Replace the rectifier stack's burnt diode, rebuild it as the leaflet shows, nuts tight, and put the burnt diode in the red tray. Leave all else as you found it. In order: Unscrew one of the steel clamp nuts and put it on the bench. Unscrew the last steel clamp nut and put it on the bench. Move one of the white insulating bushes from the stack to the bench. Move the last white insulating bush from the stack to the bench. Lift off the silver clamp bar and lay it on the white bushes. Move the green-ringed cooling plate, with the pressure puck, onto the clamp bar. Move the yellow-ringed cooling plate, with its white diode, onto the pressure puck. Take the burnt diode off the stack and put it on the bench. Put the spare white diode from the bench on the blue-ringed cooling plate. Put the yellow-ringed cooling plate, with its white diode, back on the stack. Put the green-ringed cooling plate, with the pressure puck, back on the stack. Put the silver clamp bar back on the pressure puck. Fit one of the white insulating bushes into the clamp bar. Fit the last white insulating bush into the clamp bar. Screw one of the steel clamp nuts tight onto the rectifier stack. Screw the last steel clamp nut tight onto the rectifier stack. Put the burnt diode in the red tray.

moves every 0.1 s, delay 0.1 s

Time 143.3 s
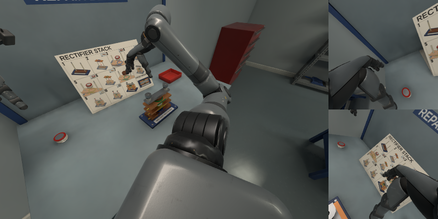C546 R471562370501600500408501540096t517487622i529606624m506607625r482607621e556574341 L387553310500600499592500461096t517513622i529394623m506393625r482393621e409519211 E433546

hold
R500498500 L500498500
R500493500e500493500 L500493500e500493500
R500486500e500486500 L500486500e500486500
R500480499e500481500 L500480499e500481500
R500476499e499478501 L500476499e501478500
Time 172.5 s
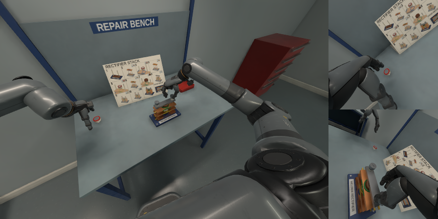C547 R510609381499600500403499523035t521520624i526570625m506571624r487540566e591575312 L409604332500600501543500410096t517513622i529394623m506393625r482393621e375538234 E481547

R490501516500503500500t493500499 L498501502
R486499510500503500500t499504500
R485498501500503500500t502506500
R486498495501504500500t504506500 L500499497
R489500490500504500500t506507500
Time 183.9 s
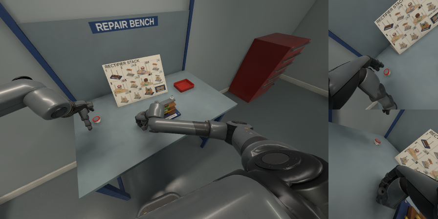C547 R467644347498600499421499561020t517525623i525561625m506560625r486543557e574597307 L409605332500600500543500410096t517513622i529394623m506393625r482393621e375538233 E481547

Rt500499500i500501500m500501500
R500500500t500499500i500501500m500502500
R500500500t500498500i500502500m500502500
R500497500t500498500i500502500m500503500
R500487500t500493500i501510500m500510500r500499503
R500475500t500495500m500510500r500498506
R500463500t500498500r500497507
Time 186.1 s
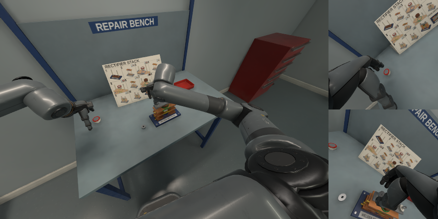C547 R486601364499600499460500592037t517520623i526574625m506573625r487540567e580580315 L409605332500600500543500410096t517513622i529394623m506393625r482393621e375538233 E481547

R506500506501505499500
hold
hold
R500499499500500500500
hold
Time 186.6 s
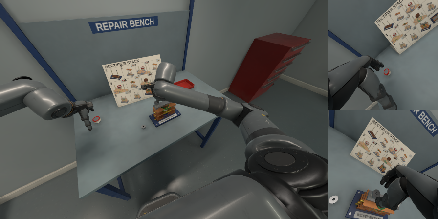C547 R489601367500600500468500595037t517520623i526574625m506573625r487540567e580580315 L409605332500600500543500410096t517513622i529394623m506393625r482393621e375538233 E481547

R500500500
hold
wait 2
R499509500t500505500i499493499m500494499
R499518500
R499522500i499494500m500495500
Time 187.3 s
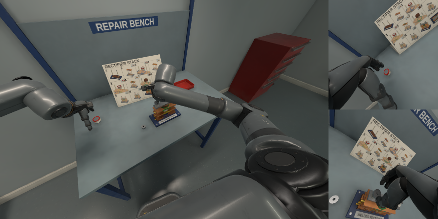C547 R489604367500600500468500595031t517523623i526570625m506570624r487540567e580581315 L409605332500600500543500410096t517513622i529394623m506393625r482393621e375538233 E481547

R499519500t500504500i500496500m500496500
R500512500i500496500m500496500
Rt500499500i500495500m500495500
Ri500495500m500495500
Rt500508498i500497499m500498499
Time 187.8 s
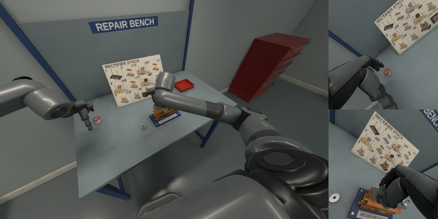C547 R489610367500600500468500595023t517524624i525563625m506563625r487540567e580584313 L409605332500600500543500410096t517513622i529394623m506393625r482393621e375538233 E481547

Rt502524493i499491497m500492496r500500497
Rt504537485i499484493m500486492
Rt505539482i499482492m500483491r500500497
Rt505538483i498481492m500482491r500500497
Rr500500497
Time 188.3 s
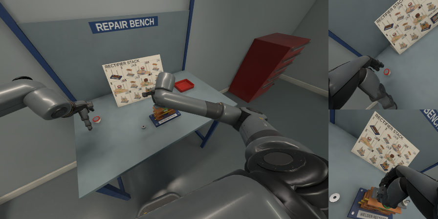C547 R489610366500600500468500595017t517529623i525562624m506563624r487540563e580584313 L409605332500600500543500410096t517513622i529394623m506393625r482393621e375538233 E481547

Rr500500497
Rr500500497
hold
R500500500500498500500r500501498
R500499500500487500500
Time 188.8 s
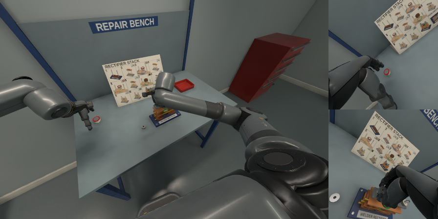C547 R489610366500600500468500595018t517529623i525562624m506563624r487540559e580584313 L409605332500600500543500410096t517513622i529394623m506393625r482393621e375538233 E481547

R501499500500474500500
R500499500500469500500r500501498e518486497
R500499500501468500500
R500499500501467501500t499537482i498480492m500484492r500501499
R500499500500466501500
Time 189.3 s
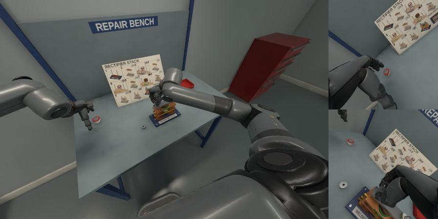C547 R489610366500600500424500565016t524530623i525563624m506561623r486542556e588578312 L409605332500600500543500410096t517513622i529394623m506393625r482393621e375538233 E481547

R500499500500466500500
R500499500500467500500t496536483m500485493
R500499501500467500500
R500499502500469501500m500482491
R500499502500480501500
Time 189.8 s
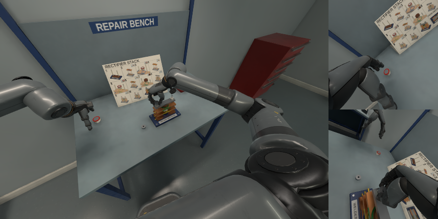C547 R489610366500600500401500517017t517530623i525562624m506563624r486543557e587574315 L409605332500600500543500410096t517513622i529394623m506393625r482393621e375538234 E481547

hold
hold
hold
R498499503t501520494i499490497m500490496
R497499503t501500500i500499500m500499500
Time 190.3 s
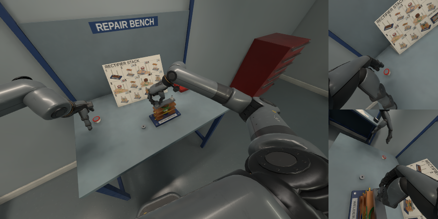C547 R489610366500600500400500505017t517529623i525562624m506563624r486543557e585574316 L409605332500600500543500410096t517513622i529394623m506393625r482393621e375538234 E481547

R495498503t500499500i500501500m500501500
R493498504t500500499i500502500m500502500
R491498508t499501499i500503500m500503500
R489498511t499502499i500503500m500503500
R485499510t499501499i501506500m500505500r500499504
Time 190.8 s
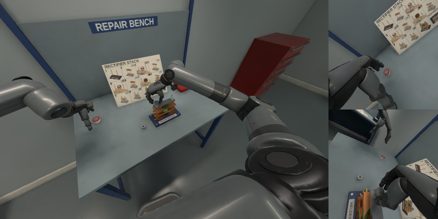C547 R487610368500600500400500505029t517520624i525564624m506566624r486543557e582574317 L409605332500600500543500410096t517513622i529394623m506393625r482393621e375538233 E481547

R482500505t500503499r500498506
R483499497t501505499r500498507
R485499491t502508500i500502500r500499505
R489500485t504508500r500500504
R495500481t506507500
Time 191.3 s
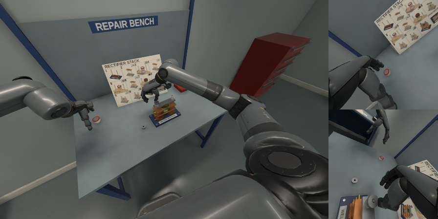C547 R480609369500600500400500505032t512522623i526570624m506570624r487540565e576574319 L409605332500600500543500410096t517513622i529394623m506393625r482393621e375538233 E481547

R504501481
R511501486t505498501
R516501494t502497501
R517502501t500495501 L501500501
R514500509t498494501 L501500501
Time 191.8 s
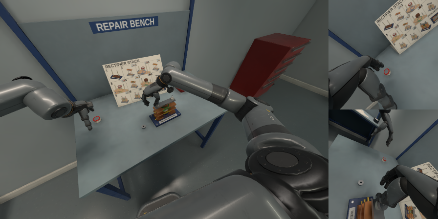C547 R483609363499600500400499505025t522529623i526571624m506570624r487541566e581575317 L409605332500600500543500410096t517513622i529394623m506393625r482393621e375538234 E481547

R510500514t496492501
R503500518t493492501
R496501519t492494500 L500501502
R488501515t492501499
R484500508t494505499 L498501501
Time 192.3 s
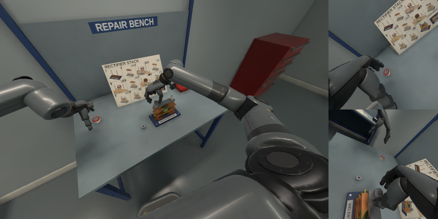C547 R485609369500600500400500505039t518515624i526571624m506570624r487541566e580574318 L409604332500600500543500410096t517513622i529394623m506393625r482393621e375538233 E481547

R482499498t497507499 L497500498
R485499490t500507500
R491499485t502506500
R498500484t505505500 L502499500
R506501485t506501500
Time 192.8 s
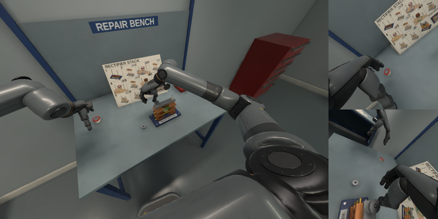C547 R479609367500600500400500505028t511526623i526571624m506570624r487541566e576574319 L409605332500600500543500410096t517513622i529394623m506393625r482393621e375538233 E481547

R511501487t506498501
R515501493t505494502
R518502500t503491502 L502500500
R516502508t500489502
R513502514t497488502
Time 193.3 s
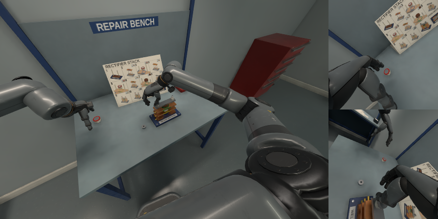C547 R484609363499600500400499505024t522530623i526571624m506570624r487541566e582575317 L410605332500600500543500410096t517513622i529394623m506393625r482393621e375538234 E481547

R507502512t494490501
Rt493494500 L499501502
Rt493499499
Rt496502499
Rt497503499
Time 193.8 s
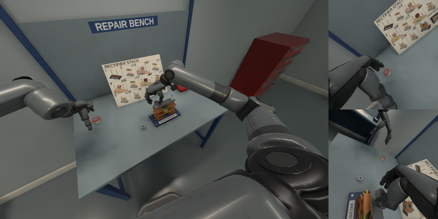C547 R487609366500600500400500505037t516517624i526571624m506570624r487541566e582574316 L409605332500600500543500410096t517513622i529394623m506393625r482393621e375538233 E481547

R499499499t499505500 L500499499
Rt500505500
Rt501506500
R500500500t502507499
Rt502508499
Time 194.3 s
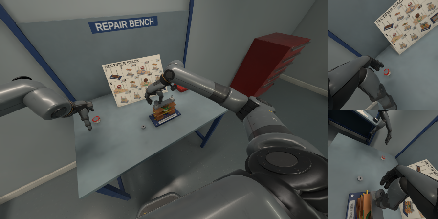C547 R486609366500600500400500505036t514518624i526571624m506570624r487541566e582574317 L409605332500600500543500410096t517513622i529394623m506393625r482393621e375538233 E481547

R499500501t502509499
R496500506500502500500t503509499 L500500500
R493499511500503500500
R488499511500504500500t501510499
R484500508500505500500
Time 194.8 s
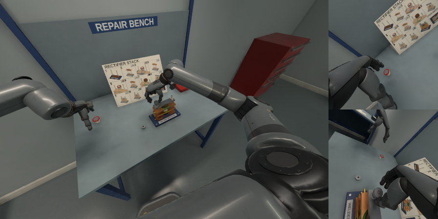C547 R485609370500600500400500509035t516519624i526571624m506570624r487541566e579574318 L409604332500600500543500410096t517513622i529394623m506393625r482393621e374538233 E481547

R482500500500505500500t502512498
R484499493500504500500
R489498487500504500500t505507499e501499500
R496500485500505500500t504501500
R504500487501505501500t500495501
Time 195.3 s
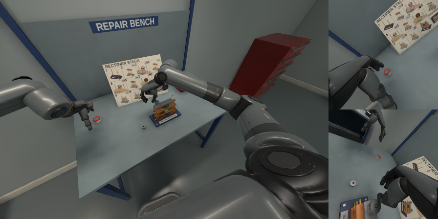C547 R479609368500600500401500516023t518531622i526571624m506570624r487541566e577574319 L409605332500600500543500410096t517513622i529394623m506393625r482393621e375538233 E481547

R510501489500505500500t498493501 L501500501
R513500494500505500500t498493501 L501500501
R516501500500505500500t498491501
R516501507500505500500t497490501
R515501514500505500500t495489501
